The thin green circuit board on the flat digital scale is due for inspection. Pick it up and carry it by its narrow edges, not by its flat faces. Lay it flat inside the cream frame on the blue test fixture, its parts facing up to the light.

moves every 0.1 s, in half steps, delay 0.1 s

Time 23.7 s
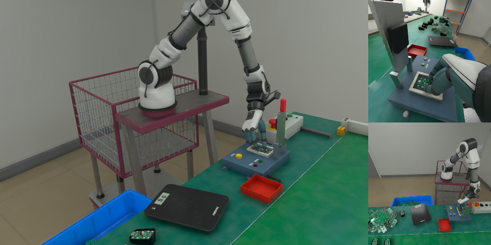C524 R565650529530591470428500430010t515530624i515566626m506543574r490541566e527518565

R499466502i500498500
R500476500
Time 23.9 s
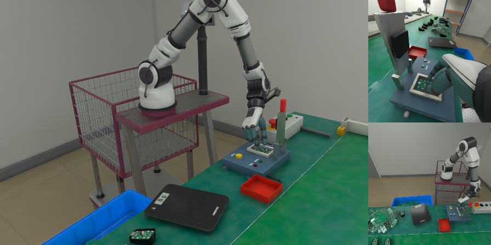C524 R565647529530591470428500430009t515530624i515565626m506543574r490541566e525516566

hold
R498496501
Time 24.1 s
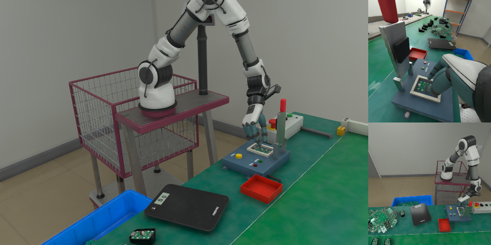C524 R565645529530591470429500430009t515530624i515564626m506543574r490541566e524515566

hold
R499494502t500494500i500505500
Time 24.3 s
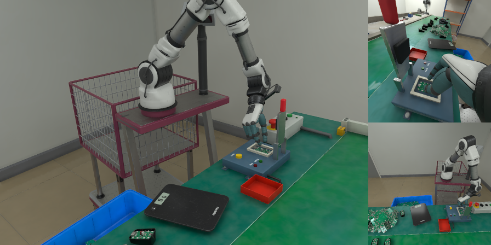C524 R565645529530591470429500430009t515530624i515564626m506543574r490541566e524515566

R497478503t500482500i500517500
R494458507t500472500i500528500
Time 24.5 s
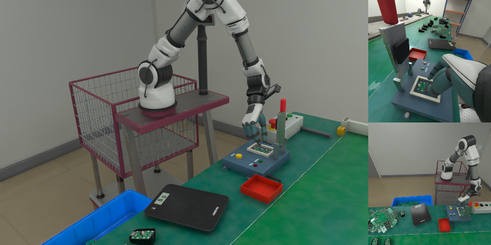C524 R565645529530591470429500430014t515526624i515567626m506543574r490541566e523514566

R485440514t500466499i500534498
R477430522t500475498e441456516
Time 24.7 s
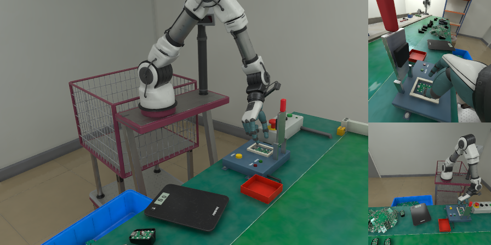C524 R564640529530591470429500430043t515507625i515587626m506543574r490541566e519510569

R477434522i500512498e435466487
R480452517e442484464
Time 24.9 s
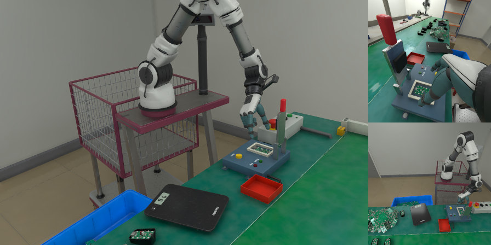C524 R562632532530591470429500430068t515490624i515603624m506543574r490541566e512506569

R488470511t500498500e462494466
R494486507
